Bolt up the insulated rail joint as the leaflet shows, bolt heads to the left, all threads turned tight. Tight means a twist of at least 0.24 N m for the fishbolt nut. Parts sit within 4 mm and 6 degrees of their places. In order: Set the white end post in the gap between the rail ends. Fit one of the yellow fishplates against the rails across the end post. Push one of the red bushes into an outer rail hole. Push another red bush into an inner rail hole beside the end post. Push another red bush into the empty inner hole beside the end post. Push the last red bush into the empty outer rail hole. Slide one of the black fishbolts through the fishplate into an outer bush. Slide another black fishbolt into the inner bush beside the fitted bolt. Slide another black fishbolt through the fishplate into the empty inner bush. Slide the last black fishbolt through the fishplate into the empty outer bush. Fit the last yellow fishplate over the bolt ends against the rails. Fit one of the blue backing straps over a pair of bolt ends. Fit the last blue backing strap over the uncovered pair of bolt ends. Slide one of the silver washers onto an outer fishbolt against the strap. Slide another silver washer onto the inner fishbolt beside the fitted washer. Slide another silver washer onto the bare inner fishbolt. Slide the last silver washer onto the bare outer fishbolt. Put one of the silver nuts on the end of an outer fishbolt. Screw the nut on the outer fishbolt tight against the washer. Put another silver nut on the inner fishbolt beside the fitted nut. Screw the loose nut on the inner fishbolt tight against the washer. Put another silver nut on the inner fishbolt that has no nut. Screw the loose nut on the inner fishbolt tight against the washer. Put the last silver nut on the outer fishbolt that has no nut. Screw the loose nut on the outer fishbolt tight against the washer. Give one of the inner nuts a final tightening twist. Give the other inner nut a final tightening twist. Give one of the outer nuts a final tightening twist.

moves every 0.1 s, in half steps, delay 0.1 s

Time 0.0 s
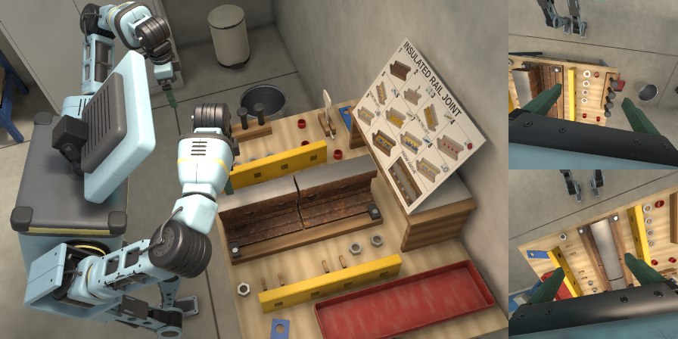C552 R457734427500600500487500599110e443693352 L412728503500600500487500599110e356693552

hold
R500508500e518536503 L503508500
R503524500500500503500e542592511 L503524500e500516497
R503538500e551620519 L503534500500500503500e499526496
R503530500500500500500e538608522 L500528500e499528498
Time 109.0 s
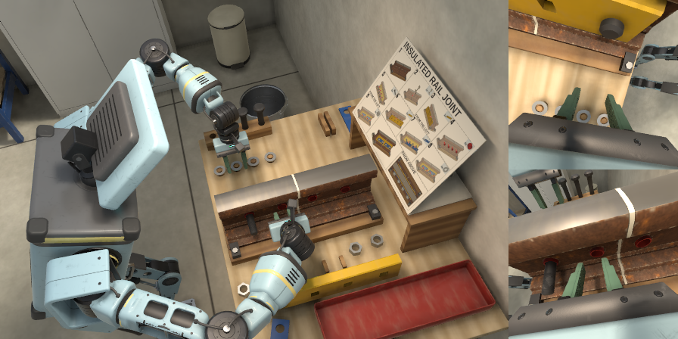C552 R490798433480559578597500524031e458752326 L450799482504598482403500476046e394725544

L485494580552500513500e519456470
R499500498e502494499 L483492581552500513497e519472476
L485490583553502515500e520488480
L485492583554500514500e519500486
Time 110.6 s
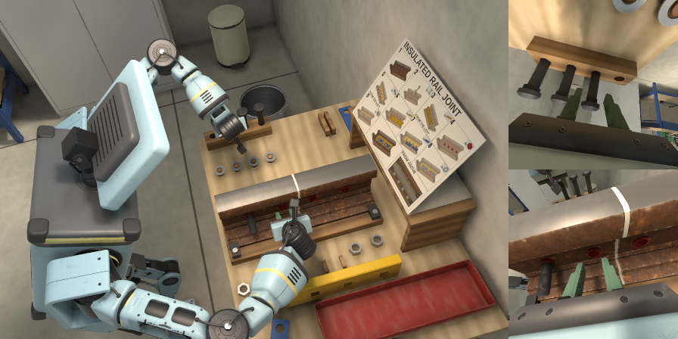C552 R490798433481559579597500524031e458752328 L441800532483571569403500477040e401721537

L488540547e478540530
L490534538e480538526
L491530532e482528519
L493522519e491516511
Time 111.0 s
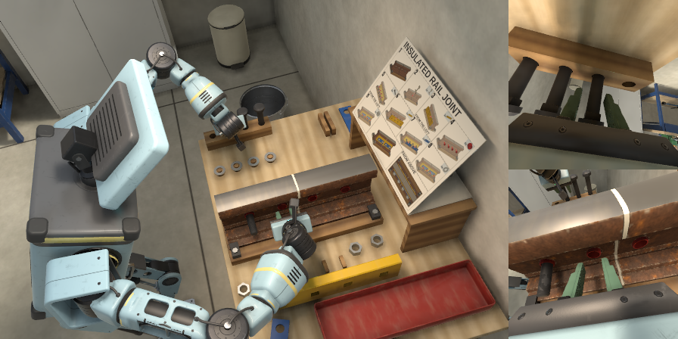C552 R490799433481559579597500524031e458752328 L439808540483571569403500476040e397727542

L498506507e497504503
Le500500500
L502500499500500500469
hold
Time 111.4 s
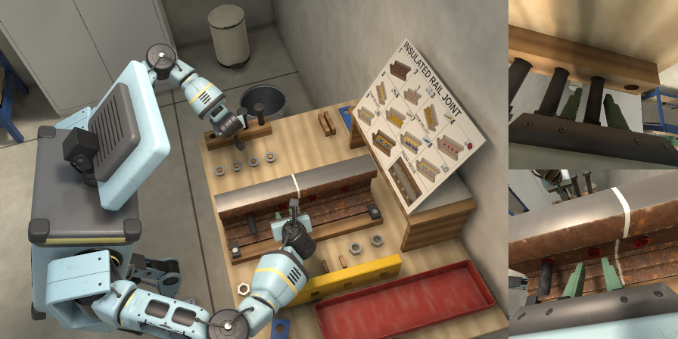C552 R490798433481559579597500524031e458752328 L439809542484571569403500477040e395729543

L500500500
hold
hold
hold
L504470502
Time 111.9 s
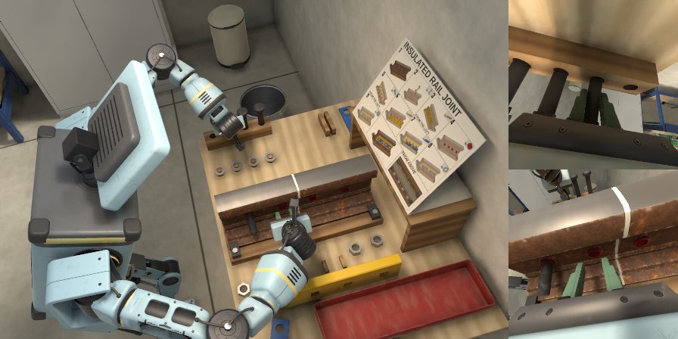C552 R490798433481559579597500524031e458752328 L438810542483571568403499476023e396729543

L504440502
L504422499
L506424495499498496500
L519436476485500495500
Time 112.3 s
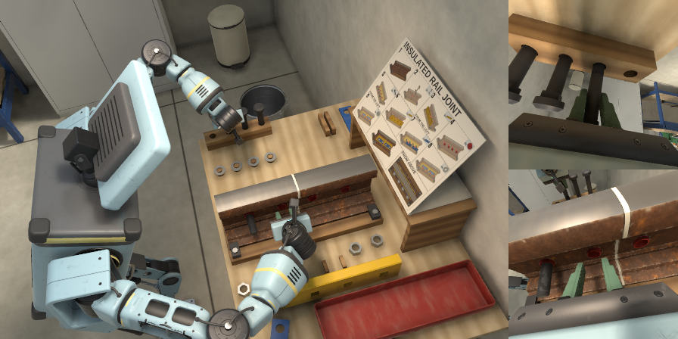C552 R490798433481559579597500524031e458752328 L439800542483571568403499477023e392725544

L530456455469500492500
L538484440458500489500
L543504433453500486500
L546510431451500487500e500508503
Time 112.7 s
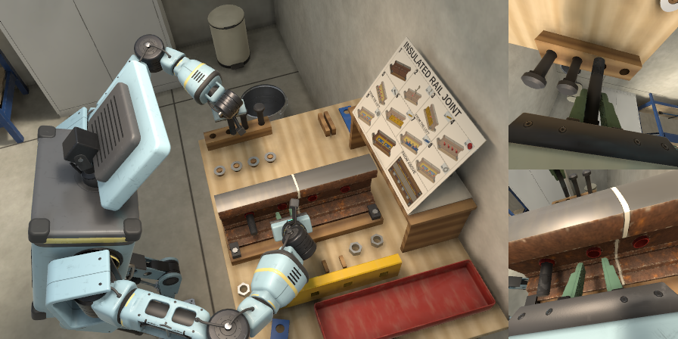C552 R490798433481559579597500524031e458752327 L444792533487584552403500476023e390722545

L547510429450500488500e506512500
L549510428448500487500e501518504
L546510428448500487500
L546508428450500485500
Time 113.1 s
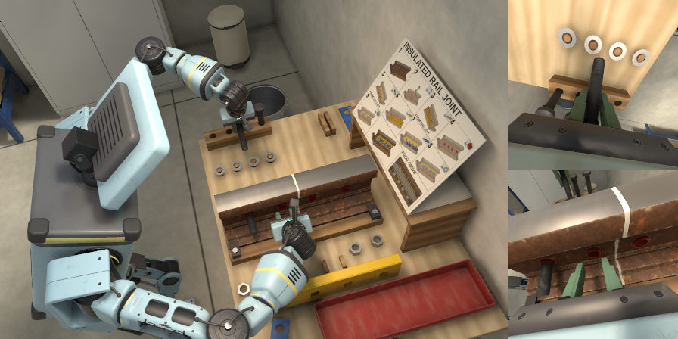C552 R490798433481559579597500524031e458752328 L454795518496598517403500476023e390725546

L546506428450500485500
L547506429448500487500
L546504431448498487500
L546502431448498487500
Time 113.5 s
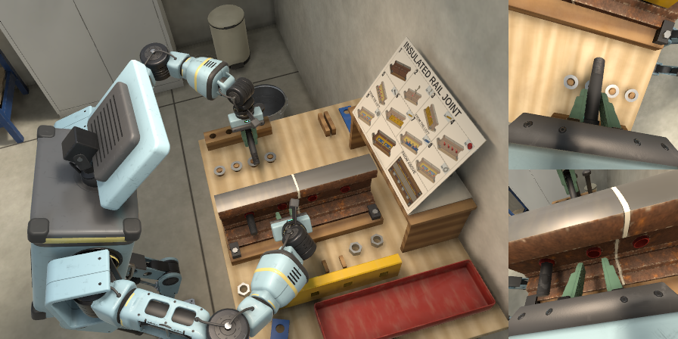C552 R490798433481559579597500524031e458752328 L464797502505598479403500477023e392732546

L546502431447500485500e510540496
L546504428447500485500
L544508429453498486500
L534524436468500491500
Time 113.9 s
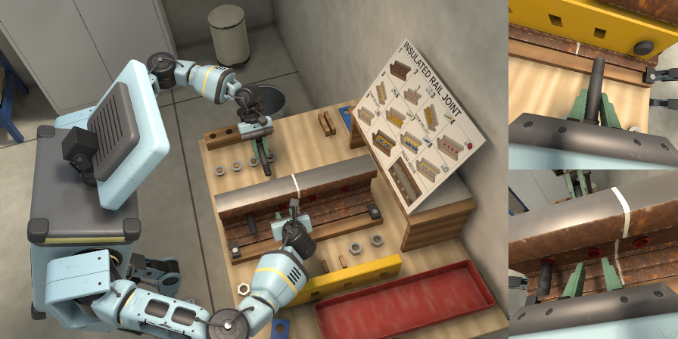C552 R490798433481559579597500524031e458752328 L474798487514581443403500476023e394742545

L522536449483500496500
L509526468
hold
hold
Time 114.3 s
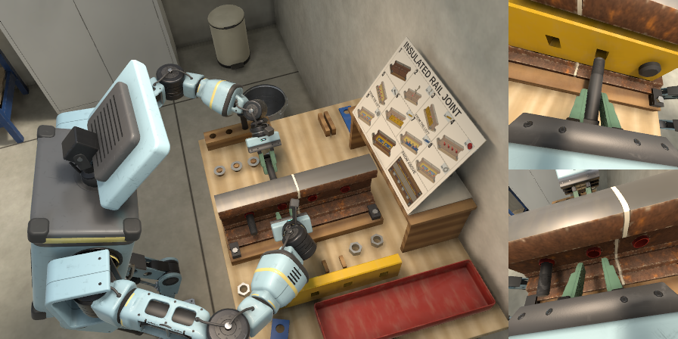C552 R491799433481559579597500524031e458752328 L479804476517571431403500476023e399750542

hold
hold
L500498500
R498508504500500500497 L500498494
R498520513500500500497 L500500484
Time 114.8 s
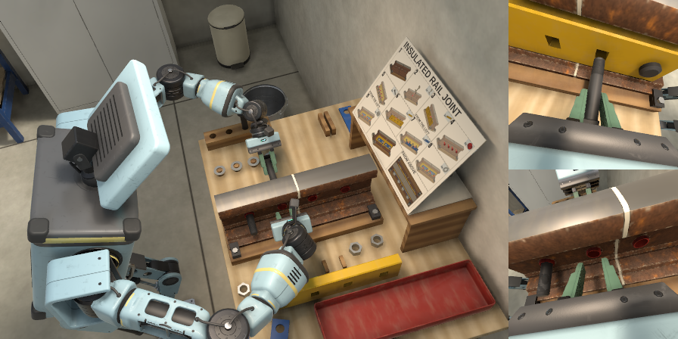C552 R490798433481559579597500524031e458752328 L479804476517571432403500476023e399750542

R499530520 L500500479
R498532523 L503498479
R497524521 L506496476
R496510520 L508496467
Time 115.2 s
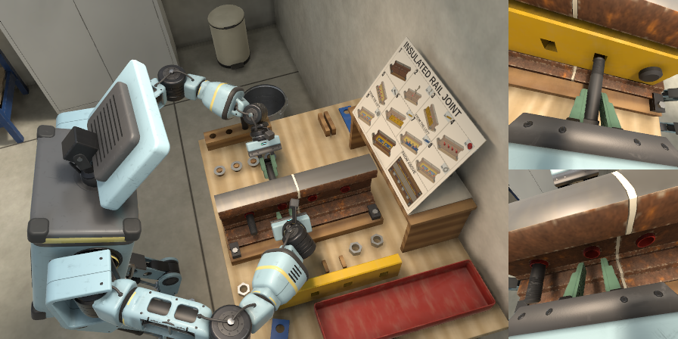C552 R490804437481559578597500524028e459756331 L480805472517571432403500476023e400751540

R498504513 L510498457
R498500507 L511498455
R498500501 L510498457
L509498455
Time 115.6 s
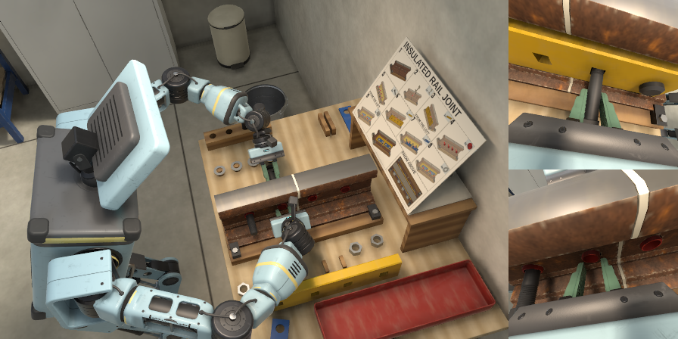C552 R490806440481559578597500524028e459756334 L482804464517571431403500476023e405751537

L507498465e520494483
Le509494492
hold
L497498500
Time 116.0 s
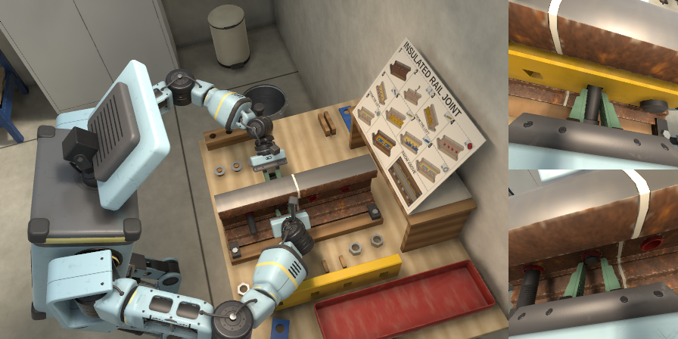C552 R490806440481559578597500524028e459757334 L483804457517571432403500476023e408750534

hold
hold
hold
R497498500
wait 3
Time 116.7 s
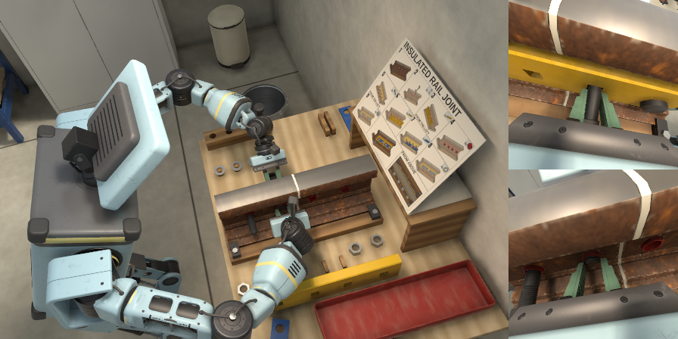C552 R489806440481559578597500524028e459756334 L483804457517571432403500476023e408750534

L499500498500500500529
hold
hold
hold
hold
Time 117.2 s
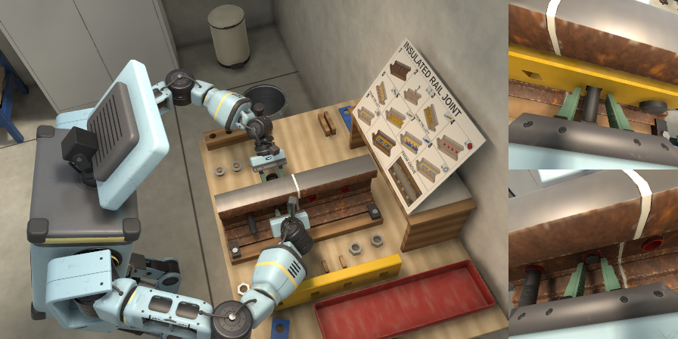C552 R489805440481559579597500524028e459756334 L483804457517571432403500476052e408750533

hold
L496502517497500500500
L491504545493500498500
L486506566490500498500
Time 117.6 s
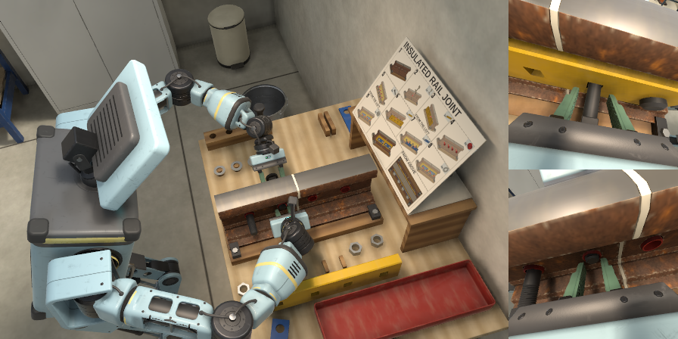C552 R489805440481559579597500524028e459756334 L483804459517570430403500476052e408750534

L482508571490500498500
L488506553493500498500
L494502524
hold
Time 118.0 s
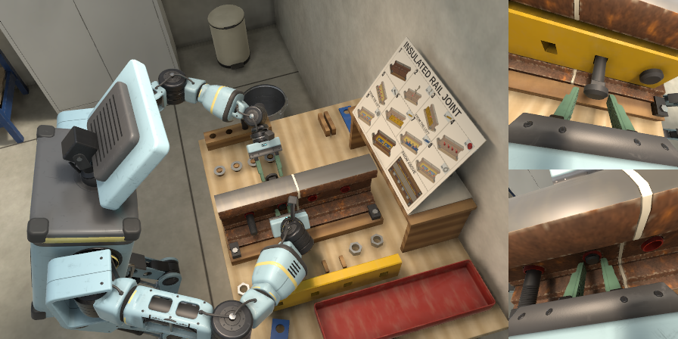C552 R489805440481559578597500524028e459756334 L480806472519565426403500476052e399755541

hold
L502500499500500500475
R500500500
L500500500
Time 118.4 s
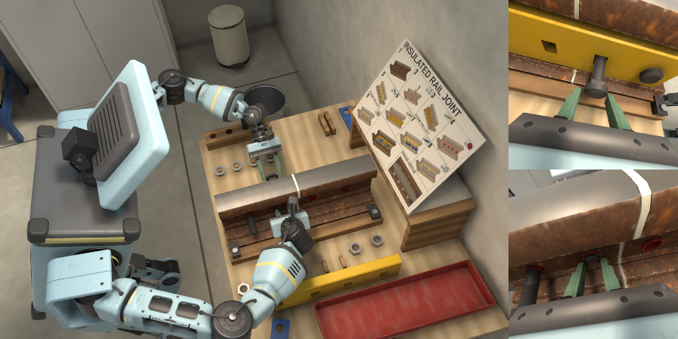C552 R489805440481559579597500524028e459756334 L480806472518565426403500476042e399755541

hold
L502498493503500500500
L505492482510500502500
L506490468511502506500e525472483
L508492461506502510500e534476475
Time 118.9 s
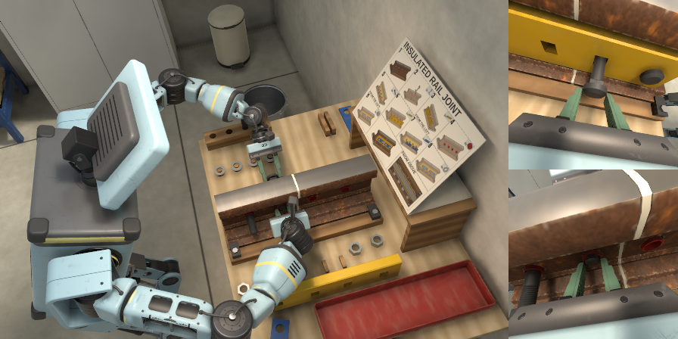C552 R489805440481559578597500524028e459756334 L480805471518568429403500475041e400753540

L508496461502500511500
L508498461498500513500
L508498467495500510500
L506498471497500503500
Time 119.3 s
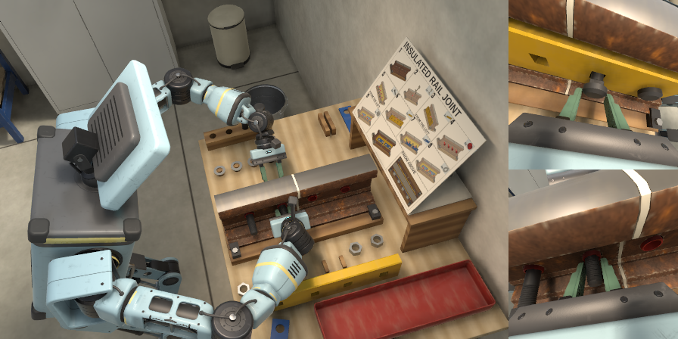C552 R489805440481559579597500524028e459756334 L482804462512571431403492476041e407750534

L503498482500500494500
L504498486502500487500
L504498486504502483500
L504498486503502482500
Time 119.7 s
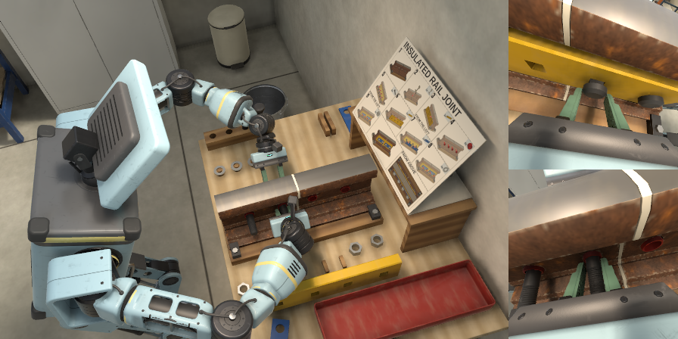C552 R489805440481559578597500524028e459756334 L483804460514571431403495475041e408750534

L504498486501502483500
L502500493501500489500
L500498494500500497500
L499498490498500510500
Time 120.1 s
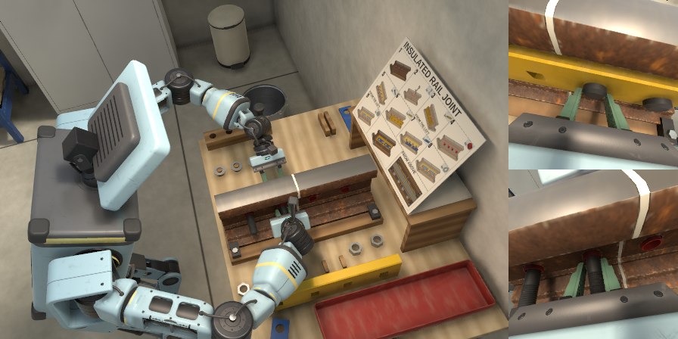C552 R489805440481559579597500524028e459756333 L484804458522571433403507476041e407750535

L501498489496500514500
hold
L501498489
hold
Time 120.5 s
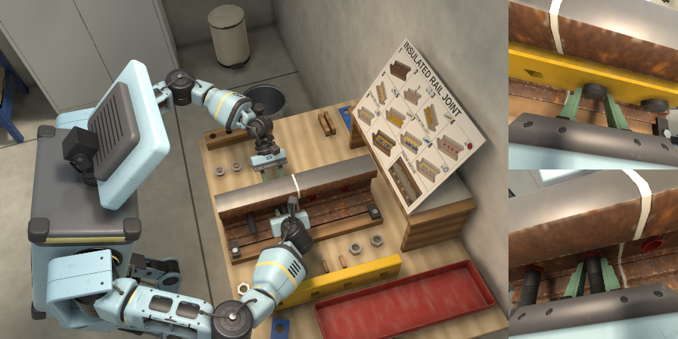C552 R489805440481559578597500524028e459756334 L483804457517571432403501476041e409750533

hold
L500500497500500500500
hold
L500500497
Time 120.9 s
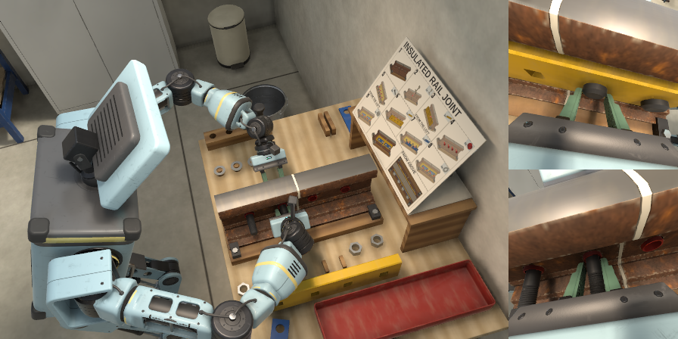C552 R489805440481559578597500524028e459756334 L483804457517572433403501476041e409750533

hold
L500500500500500500500
hold
hold
